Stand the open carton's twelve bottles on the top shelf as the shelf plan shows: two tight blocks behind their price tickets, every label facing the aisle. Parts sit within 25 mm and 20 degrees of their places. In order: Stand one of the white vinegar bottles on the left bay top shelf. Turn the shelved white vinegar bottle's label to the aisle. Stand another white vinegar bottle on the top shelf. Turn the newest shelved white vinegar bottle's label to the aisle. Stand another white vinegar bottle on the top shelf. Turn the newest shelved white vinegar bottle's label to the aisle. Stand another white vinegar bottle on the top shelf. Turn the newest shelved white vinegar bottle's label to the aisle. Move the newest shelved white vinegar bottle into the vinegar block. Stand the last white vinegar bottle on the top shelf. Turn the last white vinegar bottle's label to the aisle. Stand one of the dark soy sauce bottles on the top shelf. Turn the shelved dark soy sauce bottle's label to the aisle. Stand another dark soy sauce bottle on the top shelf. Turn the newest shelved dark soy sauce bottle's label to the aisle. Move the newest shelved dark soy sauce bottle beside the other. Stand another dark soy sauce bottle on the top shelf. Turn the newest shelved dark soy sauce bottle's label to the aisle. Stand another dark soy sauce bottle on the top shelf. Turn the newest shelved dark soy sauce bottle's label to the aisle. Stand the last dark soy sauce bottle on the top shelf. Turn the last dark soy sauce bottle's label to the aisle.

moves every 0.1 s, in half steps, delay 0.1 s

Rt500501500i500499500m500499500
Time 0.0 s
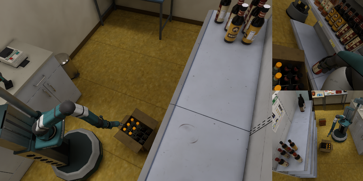C557 R418873388500600501598500519096t515488623i521606624m504606625e365736374

R496492499t500512501i500488501m500488500
R493478495t500512501i500486501
R487454490t500514501i500487500m500488500
R482432486500502500500t500512500i500488500m500488500
R474406483500504500500t500512500i500488500m500488500
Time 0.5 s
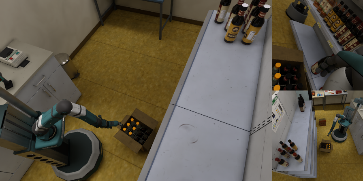C557 R416864387500600500598500519069t515505625i521588625m504590625e359728372

R468384479t500512500i500488500m500488500
R462368476500504500500t500504500i500495500m500493500
R458360475499504502500t500503500i500496500m500495500
R458356475499504502500t500503500m500496500
R462356476499504502500
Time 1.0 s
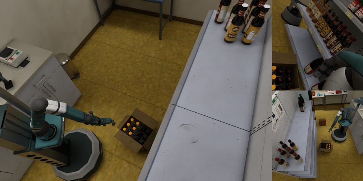C557 R406830381501600500599499515047t515515625i521576625m504578625e328705365

R468354477499504502500i500497500
R474350479499504502500t501509499i500493499m500496499
R482348480499504502500t500501500i500501500m500499500
R488348480499504502500i500503500m500501500
R497346481499504502500
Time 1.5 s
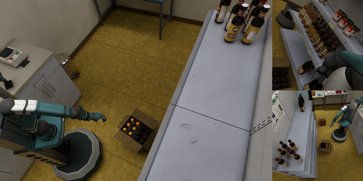C557 R399791376500600500599499511040t515519624i521574625m504575625e293699359

R500344483499504502500
R504342484499504502500
R504342484500504500500
R504344484500504500500
R502344484
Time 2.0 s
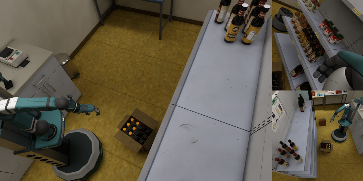C557 R400750372501600500600499508043t515518625i521576625m504576625e283700358

R498346482496498499500
R493348484491492494500
R484350487487482490500
R477354489479474487500
R465358490472466483500
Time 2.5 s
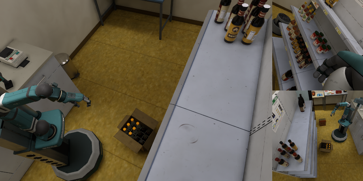C557 R397710368508599491598494519043t515518625i521576625m504576625e285699359

R452360490465460480500
R439364491460456476500
R433370490458456475500
R425378487458458477500
R422388486458462477500
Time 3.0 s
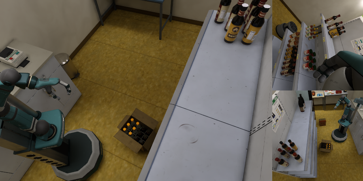C557 R382675364536586465581489557043t515518625i521576625m504576625e284699359

R428404486461468478500
R438422488466474482500
R454444492475480488500
R468464494482488491500
R483480495491494494500
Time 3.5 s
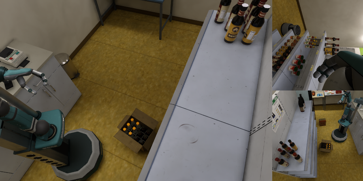C557 R368656362556569454566496575043t515518625i521576625m504576625e284699358

R493492497496498499500
hold
hold
hold
B500500503
B500500511
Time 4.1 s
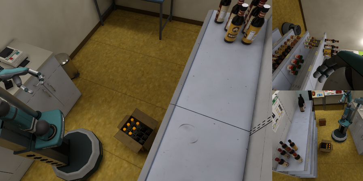C557 R366654361558567454565497576043t515518625i521576625m504576625e284699358

B500500522
B500500533
B500500543
R499500502 B500500552
B500500561
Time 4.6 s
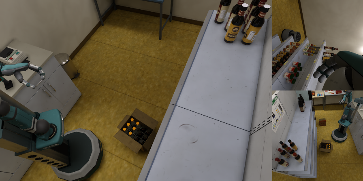C557 R365654371562567460556497583043t515518625i521576625m504576625e284699359

B500500568
B500500574
B500500578
B500500581
B500500582
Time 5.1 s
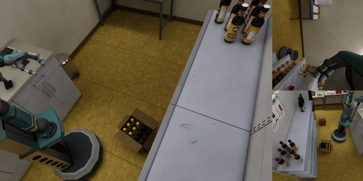C557 R358654395571567480530497595043t515518625i521576625m504576625e283699360

B500500582
B500500580
B500500577
B500500572
B500500567
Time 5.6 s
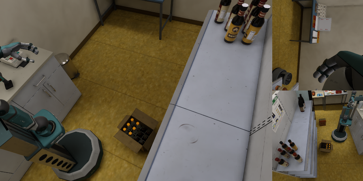C557 R344654415574567501501497600043t515518625i521576625m504576625e282699360

B500500559
B500500550
B500500541
B500500531
B500500520
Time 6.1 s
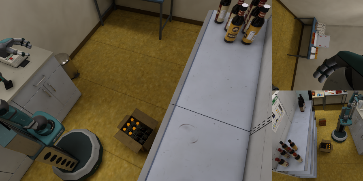C557 R333654425573567514484497599043t515518625i521576625m504576625e282699360

R502500501
hold
hold
hold
B500500500
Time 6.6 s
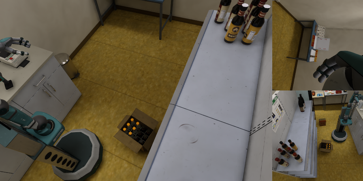C557 R332654426573567515483497598043t515518625i521576625m504576625e282699361

B505500501
B514500503
B525500506
B535500508
B545500510
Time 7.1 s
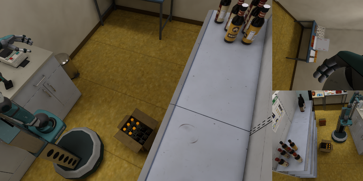C557 R335654434573567516481497598043t515518625i521576625m504576625e286699369

B553501512
B559501513
B565501513
B568501513
B570501515
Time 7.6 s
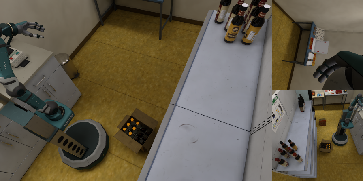C557 R345654461572567519477497597043t515518625i521576625m504576625e297699390

B569501514
B567501514
B564501513
B558501512
B550501510
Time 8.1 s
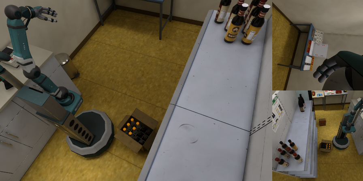C557 R356655499571567523472497596043t515518625i521576625m504576625e314699428

B542500508
B533500506
B522500505
B510500503
B506500498
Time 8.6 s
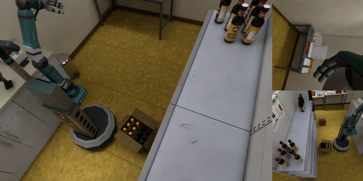C557 R360655514570567524470497595043t515518625i521576625m504576625e319699443

B513500492
B526500484
B538499475
B548499467
R502500501 B556498463
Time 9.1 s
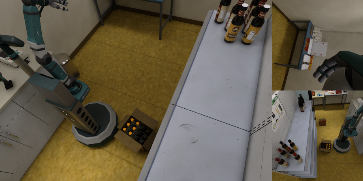C557 R371654524572567520476497597043t515518625i521576625m504576625e325699456

B562498460
B566497458
R503500499 B567497457
B566497458
B561498462
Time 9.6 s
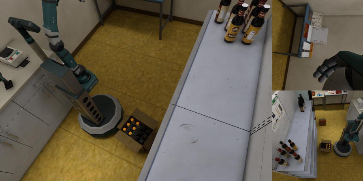C557 R396654544574567509490497599043t515518625i521576625m504576625e339699480

B555498466
B546499471
B536499477
B524499485
R497498497 B512500493
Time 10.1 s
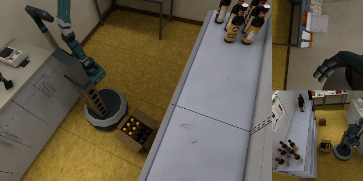C557 R418655558574567501501497600043t515518625i521576625m504576625e356699503

B509500499
B519500499
B535500497
R507504509 B548500496
B554500496
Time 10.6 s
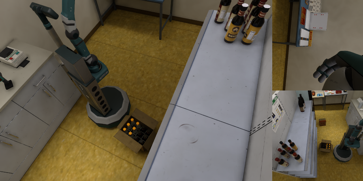C557 R427654568574567500502497600043t515518625i521576625m504576625e365699514

B554500496
B548500496
B536500496
B520500498
B507500497
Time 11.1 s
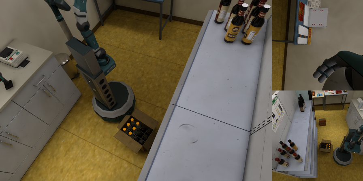C557 R442655584574567499503497600043t515518625i521576625m504576625e378699529

B505500490
B510499480
B517499469
B522499461
R501500498 B526499452
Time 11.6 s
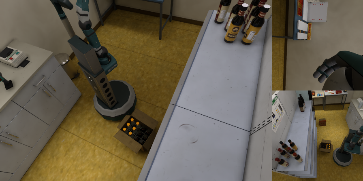C557 R450654583574567493512497599043t515518625i521576625m504576625e384699535

B530498443
B535498435
B539497431
B541497426
R503500499 B543497422
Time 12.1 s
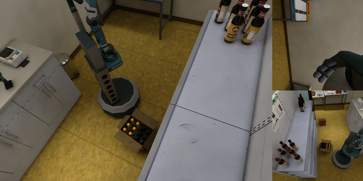C557 R476654576570567475535497593043t515518625i521576625m504576625e399699546

B544496420
B546496417
B545496419
B545496421
B543497423
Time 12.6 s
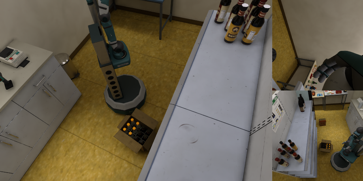C557 R502654562561567457559497580043t515518625i521576625m504576625e417699553

B540497428
B537497431
B534497437
B531498445
B526498455
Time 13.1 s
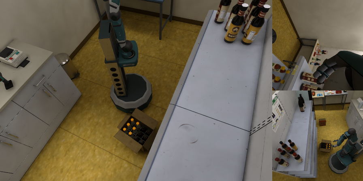C557 R523655541547567442579497561043t515518625i521576625m504576625e442699555

B521499463
B516499471
B510499480
B505499489
R497498501 B508499495
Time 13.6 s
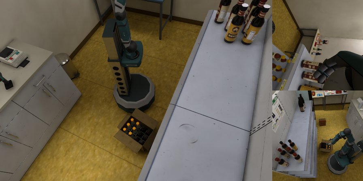C557 R529655533541567438584497554043t515518625i521576625m504576625e449699554

B521499495
B534499495
R512504498 B538499498
B531499500
B517500503
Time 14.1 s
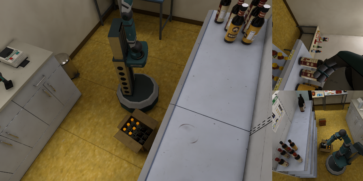C557 R542655529540567437586497552043t515518625i521576625m504576625e461699553

B507500500
B505499488
R500500500 B510499473
B516499463
B520499456
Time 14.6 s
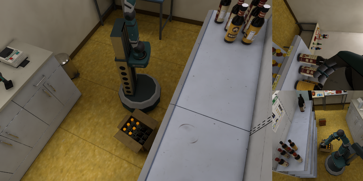C557 R546654524537567436588497547043t515518625i521576625m504576625e467699552

R501500498 B524499449
B528498440
B531498434
B533498430
B534497426
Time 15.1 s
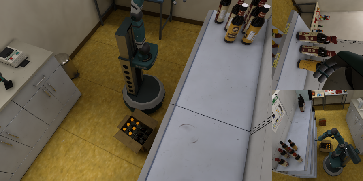C557 R552654503522567429596497527043t515518625i521576625m504576625e480699547

B535497421
R499500497 B536497421
B536497422
B535497424
B534498427
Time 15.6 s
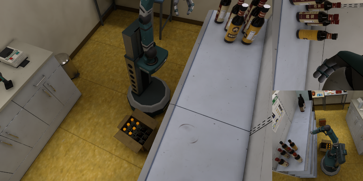C557 R551654470497567426600497494043t515518625i521576625m504576625e499699534

B531498433
B528498438
B525498446
R500500500 B521499456
B516499465
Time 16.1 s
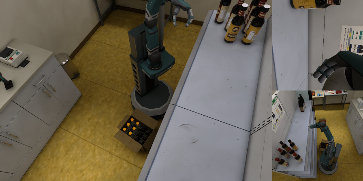C557 R545654448481567428596497472043t515518625i521576625m504576625e508699522

B512499473
B507499482
hold
hold
hold
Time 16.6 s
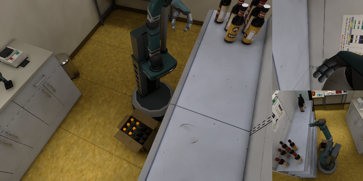C557 R543654444478567429595497467043t515518625i521576625m504576625e510699519

hold
hold
hold
hold
R500500500
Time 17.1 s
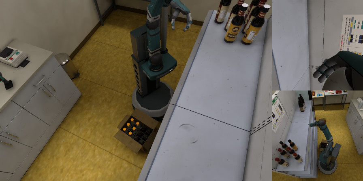C557 R542654444477567429594497467043t515518625i521576625m504576625e510699519

hold
hold
R491500496501506498500 B500500500
R480500492502512494500
R465498486503522493500
R450498480504532489500
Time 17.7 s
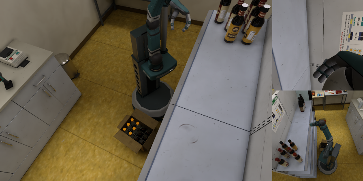C557 R541654443476568431593496463043t515518625i521576625m504576625e510699520

R430498476506542485500
R415500475506552481500
R408506472504554480500
R408516466506552481500
R415532453507548483500
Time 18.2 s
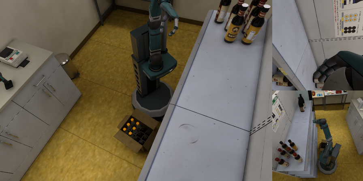C557 R520656437462577448567485428043t515518625i521576625m504576625e514699519

R422550437506542485500
R430570421508534486500
R437588408509528488500
R440606401509524488500
R443616406509522488500
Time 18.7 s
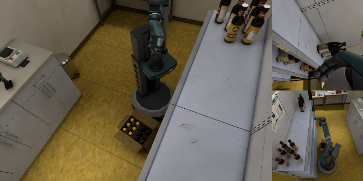C557 R503673419459586468538484409043t515518625i521576625m504576625e516699518

R443624417509520488500
R442632425510520491500
R440638440510520491500
R441642453509520488500
R442646466509520488500
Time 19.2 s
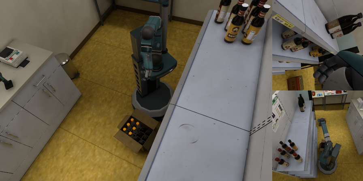C557 R488707400464592483519490402043t515518625i521576625m504576625e516699514

R444650478508520490500
R445652491508520490500
R449654503508522490500
R453656516509522488500
R457656526506520490500
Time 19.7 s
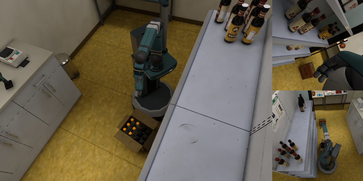C557 R475747397472596497499497400043t515518625i521576625m504576625e516699511

R464654535506520491500
R468652541505518493500
R471652545505516493500
R475654546503512497500
R479654548503510499500
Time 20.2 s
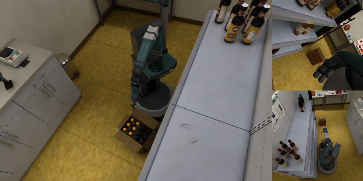C557 R467787407480598506483502401043t515518625i521576625m504576625e513699505

R483652547500510500500
R486652546500510500500
R488654547500508500500
R488652547500508500500
R489648545500508500500
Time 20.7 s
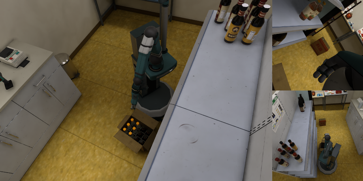C557 R463828420481598508475503403043t515518625i521576625m504576625e500704485

R491644544500508500500
R491642544499508502500
R492638542499508502500
R495634539500506500500
R496628537500506500500
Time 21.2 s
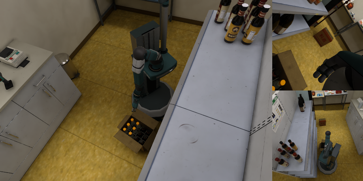C557 R462865431482598509467503406043t515518625i521576625m504576625e478728457

R497618535499506502500
R497600529499506502500
R499582523500504500500
R500558517500504500500
R499538513
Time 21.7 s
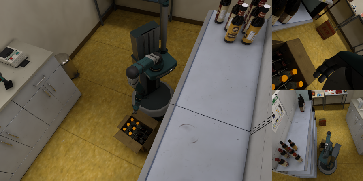C557 R461892439482598511463503407043t515518625i521576625m504576625e466754446

R500518506
hold
hold
hold
R500492500e500492500
R500484500e500484500
